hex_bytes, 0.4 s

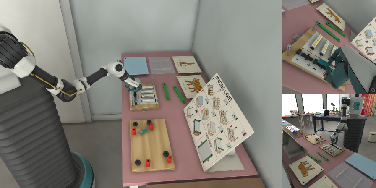R -38 860 1099, 0 100 1, 100 0 7, 2, tips 18 34 106, 19 58 107, 7 44 63, -10 43 56, -22 41 51. Base. Camera 906, 0 62 78, 100 -1 0

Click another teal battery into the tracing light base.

80282E820810800800FFF8008008008008008008008008008008008008008008007DB83A7D5
